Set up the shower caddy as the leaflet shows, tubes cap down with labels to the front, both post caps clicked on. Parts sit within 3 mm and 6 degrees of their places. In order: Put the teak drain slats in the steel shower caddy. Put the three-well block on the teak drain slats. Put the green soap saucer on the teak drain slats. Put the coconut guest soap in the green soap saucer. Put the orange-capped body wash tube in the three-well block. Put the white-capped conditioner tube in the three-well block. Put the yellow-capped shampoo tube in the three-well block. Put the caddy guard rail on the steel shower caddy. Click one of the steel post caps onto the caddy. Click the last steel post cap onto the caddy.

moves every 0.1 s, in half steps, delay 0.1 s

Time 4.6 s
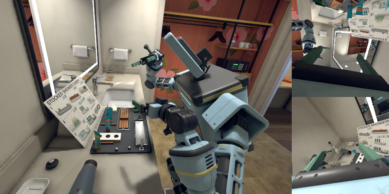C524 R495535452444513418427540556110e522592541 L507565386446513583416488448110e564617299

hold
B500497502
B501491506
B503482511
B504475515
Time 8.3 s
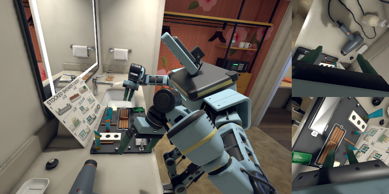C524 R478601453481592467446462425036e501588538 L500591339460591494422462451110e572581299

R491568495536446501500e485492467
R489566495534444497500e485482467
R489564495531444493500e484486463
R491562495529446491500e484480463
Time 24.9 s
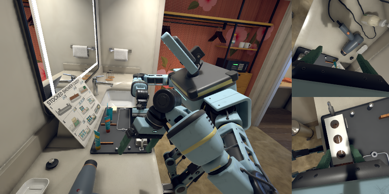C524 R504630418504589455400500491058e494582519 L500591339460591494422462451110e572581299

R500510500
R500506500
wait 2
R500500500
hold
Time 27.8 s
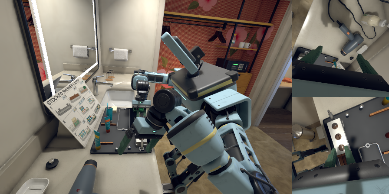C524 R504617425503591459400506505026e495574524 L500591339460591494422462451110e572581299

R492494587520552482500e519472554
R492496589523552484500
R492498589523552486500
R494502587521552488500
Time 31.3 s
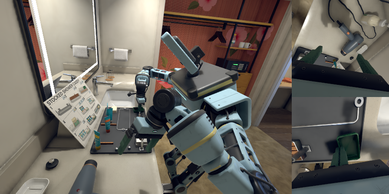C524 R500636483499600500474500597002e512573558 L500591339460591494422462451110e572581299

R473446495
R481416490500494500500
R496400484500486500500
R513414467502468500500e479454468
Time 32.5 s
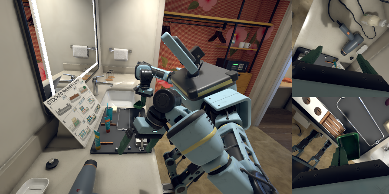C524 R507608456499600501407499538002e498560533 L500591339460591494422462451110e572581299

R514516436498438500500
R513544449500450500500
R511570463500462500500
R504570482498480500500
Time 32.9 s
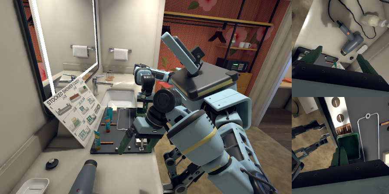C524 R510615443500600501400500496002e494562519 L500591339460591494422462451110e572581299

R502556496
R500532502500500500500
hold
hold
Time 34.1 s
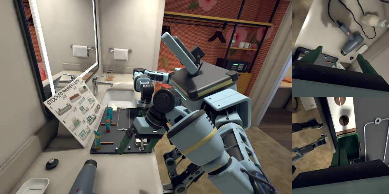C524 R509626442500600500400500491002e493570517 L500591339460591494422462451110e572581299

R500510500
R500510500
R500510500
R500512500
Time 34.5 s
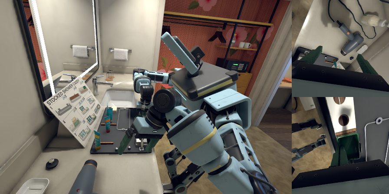C524 R509628442500600500400500491002e493571517 L500591339460591494422462451110e572581299

R500512500
R500512500
R500510500
R500510500
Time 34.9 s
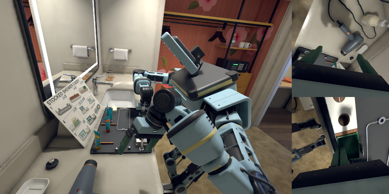C524 R509631442500600500400500491002e493573517 L500591339460591494422462451110e572581299

R500510500
R500510500
hold
hold
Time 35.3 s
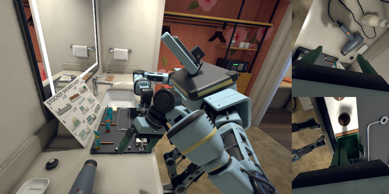C524 R509633442499600500400499491002e493574517 L500591339460591494422462451110e572581299

R500500500
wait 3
R500500500500500500516
hold
hold
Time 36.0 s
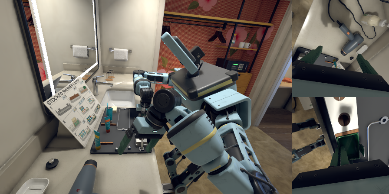C524 R509633442499600500400500491018e493574517 L500591339460591494422462451110e572581299

hold
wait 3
R500490500
R500476500
R500476500
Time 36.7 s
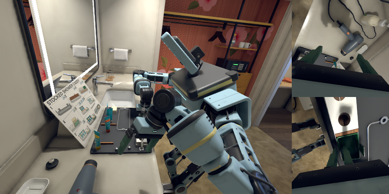C524 R509632442500600500400500491018e493574517 L500591339460591494422462451110e572581299

R500488500
hold
hold
R500496500500500500540
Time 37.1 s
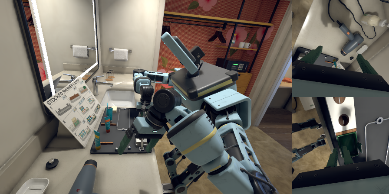C524 R509629442499600500400499491018e493572517 L500591339460591494422462451110e572581299

R500472500500500500540
R494448503500504500540
R468446521499524506540
R438456542497546512540
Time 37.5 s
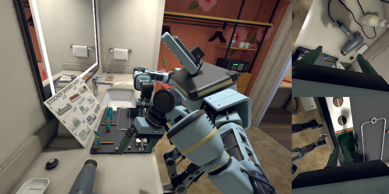C524 R508621442499600500400499494018e493569517 L500591339460591494422462451110e572581299

R425470553495556515540
R423484554493558515540
R421490554491558515540e522490560
R419492556489558515536
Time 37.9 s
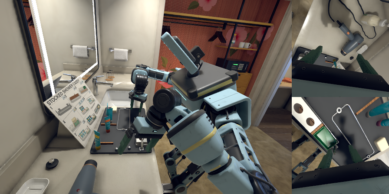C524 R492616454488599498407489536060e497565530 L500591339460591494421462451110e572581299

R419494556487558515500
R423498554487558515500
R421494554485558515500
R421496554483558514500
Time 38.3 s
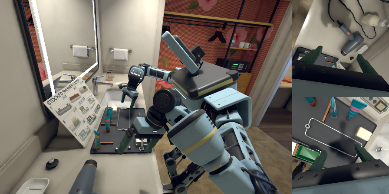C524 R474614466475597497434485573088e502565542 L500591339460591494421462451110e573580299

R423502554481556514500
R425506553479552514500
R427518551479550514500
R434534544481544512500e514520523
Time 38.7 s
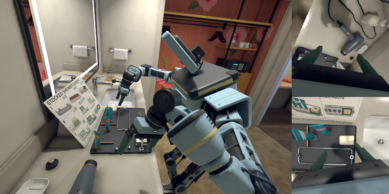C524 R457615478464593495471494595088e507568550 L500591339460591494422462451110e573580299

R460546526489526507500
R489546509
R500530500
R502512498500500500500
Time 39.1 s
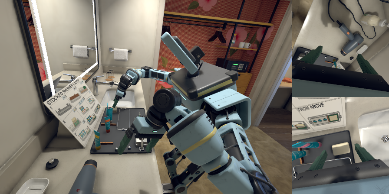C524 R450624483459591495487500599088e509573553 L500591339460591494422462451110e572581299

hold
hold
R500500500
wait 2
R500514500
R500528500
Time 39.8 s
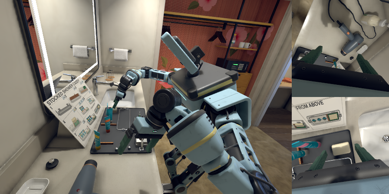C524 R450625482459591495487500599088e509574553 L500591339460591494422462451110e572581299

R500534500
R500530498
R500522498
R500512500
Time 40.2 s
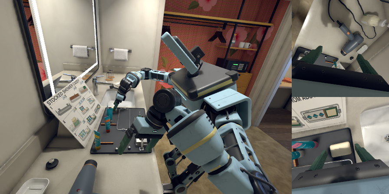C524 R450632482459591495487500599088e508577553 L500591339460591494422462451110e572581299

hold
hold
hold
R500500500500500502468
hold
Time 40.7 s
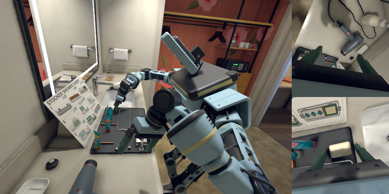C524 R450632482459591495487500599088e508577553 L500591339460591494422462451110e572581299

hold
hold
hold
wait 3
R500470500
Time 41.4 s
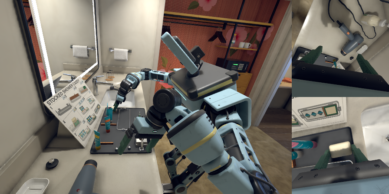C524 R450632482459591495487500599067e509578553 L500591339460591494422462451110e572581299

R504440498
R522420482e496460496
R545416464e491458489
R567430445e483464473
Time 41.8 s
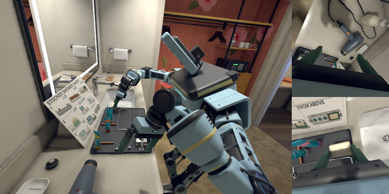C524 R454619480458591495487500599067e508570552 L500591339460591494421462451110e572581299

R584452434500502498500e479472466
R591468427e474476454
R593476425500502498500
R595482425
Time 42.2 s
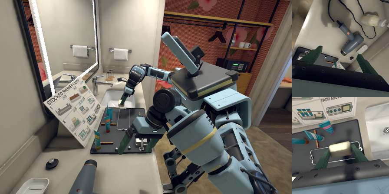C524 R469610467459591495488500599067e504566546 L500591339460591494422462451110e572581299

R595486425500502500500
R595490425
R593502427500502498500e473482402
R579534440500502498500
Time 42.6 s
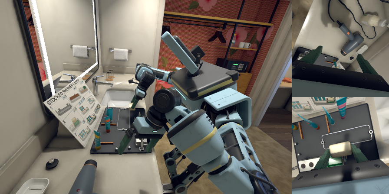C524 R492607449458591496489500599067e495561523 L500591339460591494422462451110e572581299

R556564456
R530570477
R509556493
R502532500
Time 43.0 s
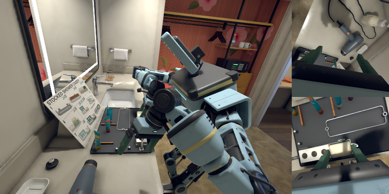C524 R502618441459591496490500600067e493567513 L500591339460591494422462451110e572581299

hold
hold
R500500500
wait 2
R498502500
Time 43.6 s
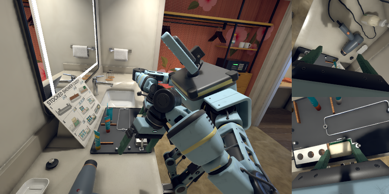C524 R503622441459591496490500600067e493570513 L500591339460591494422462451110e572581299

R498506498500502502500
R498508498
R498510498
R500510500
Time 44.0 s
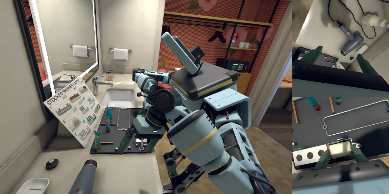C524 R502623440458591496491500600067e493570512 L500591339460591494422462451110e572581299

R500510500
R500510500
R500510500
R500512500
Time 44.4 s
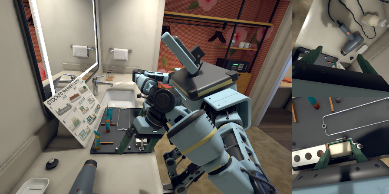C524 R502626440458591496491500600067e493572512 L500591339460591494422462451110e572581299

R500512500
R500510500
R500510500
R500510500
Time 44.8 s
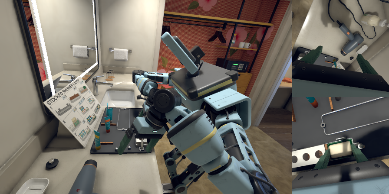C524 R502628440458591496491500600067e493573512 L500591339460591494422462451110e572581299

hold
R500500500
hold
hold
hold
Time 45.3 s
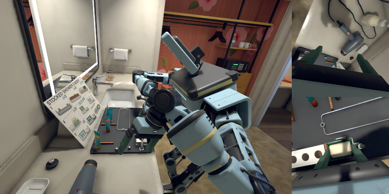C524 R502629440458591496491500600067e493574512 L500591339460591494422462451110e572581299

hold
hold
R500500500500500500510
R500500500500500500508
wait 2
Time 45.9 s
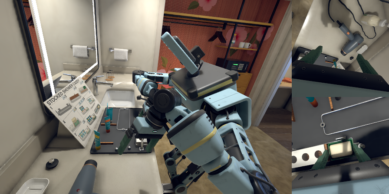C524 R502629440458591496491500600075e493574512 L500591339460591494422462451110e572581299

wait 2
R500492500
R500476500
R500470500
hold
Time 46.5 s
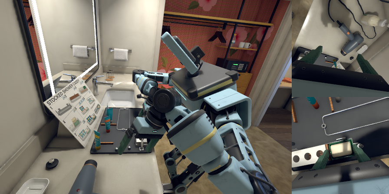C524 R502625441458591496491500600075e493572512 L500591339460591494422462451110e572581299

hold
R500500500
hold
R491494495500496500465
R475484488500490498500
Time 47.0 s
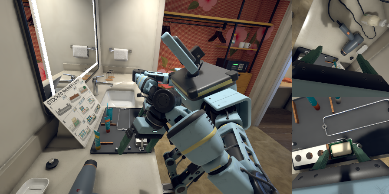C524 R502624440458591496491500600075e493571512 L500591339460591494422462451110e572581299

R452476478500480498500
R427470469500470498500
R412464460500464498500
R410464458500462500500e502478504
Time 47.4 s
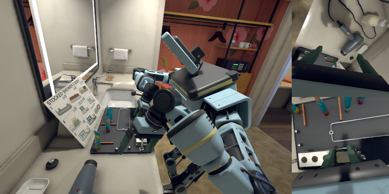C524 R492619436460591491477500597040e493569515 L500591339460591494422462451110e572581299

R410464458498462502500
R410466460498464502500
R412468460498464502500
R412466460496464504500
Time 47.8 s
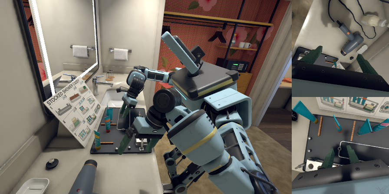C524 R472612427465591480451500587040e493566515 L500591339460591494422462451110e573581299

R422472465496468504500
R443484473498476504500
R466494483498486502500
R485500491498494502500
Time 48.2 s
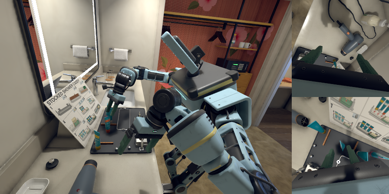C524 R456606420469590471432500573040e493565510 L500591339460591494422462451110e573581299

hold
hold
hold
hold
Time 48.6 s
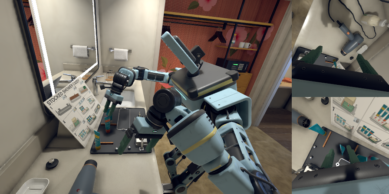C524 R454606419469590470430500571040e493566509 L500591339460591494422462451110e573581299

R502518502
R502536504
R500542504
R500538500
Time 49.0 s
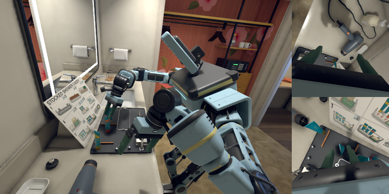C524 R454611419469590470430500571040e493568509 L500591339460591494422462451110e573581299

R502526500
R502514500
R500506500
hold
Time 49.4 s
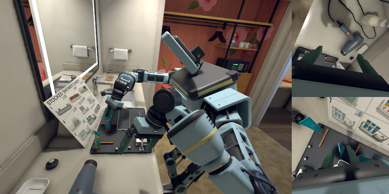C524 R454615419469590470430500571040e493571510 L500591339460591494422462451110e573581299

hold
hold
R500500500500500500460
hold
hold
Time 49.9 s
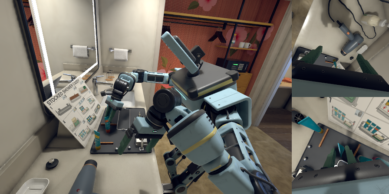C524 R454616419469590470430500571023e493571510 L500591339460591494422462451110e573581299

hold
hold
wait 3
R500470500
R508442499502496500500
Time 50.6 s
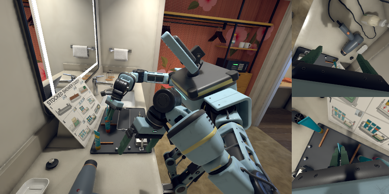C524 R454615419469590470430500571006e493570510 L500591339460591494422462451110e573581299

R544438500504478498500
R585450502506458495500e504468526
R603464506504448496500
R607476506504444496500
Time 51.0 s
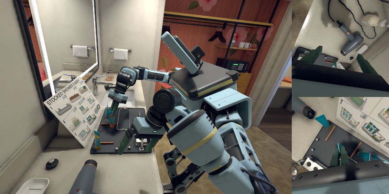C524 R464604419475591467419499559006e493565512 L500592339460591494421462451110e573581299

R611486505502442498500
R613490505498442498500
R613496507496442498500
R605502506494446499500
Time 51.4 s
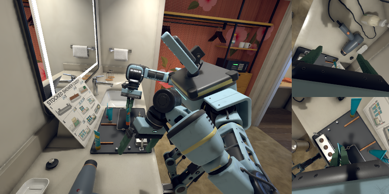C524 R491600421493592460401499515006e494566519 L500591339460591494422462451110e572581299

R575518503496462498500
R538530502498480498500
R514524501498492498500
R504510502
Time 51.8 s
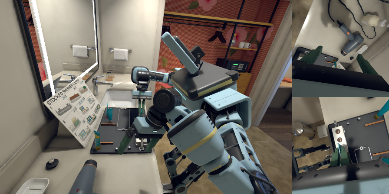C524 R504603421503591458400500492006e494569520 L500591339460591494422462451110e572581299

hold
hold
hold
hold
R500504500
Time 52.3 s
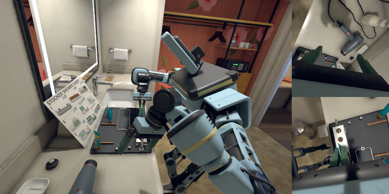C524 R504605422504590457400500491006e494570520 L500591339460591494422462451110e572581299

R498508500
R498510500498498500500
R500510500
R500510502
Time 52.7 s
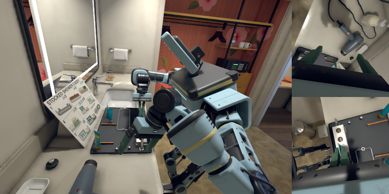C524 R504606422504590457400500490006e494571521 L500591339460591494422462451110e572581299

R500510502
R500512500
R500512500
R500512500
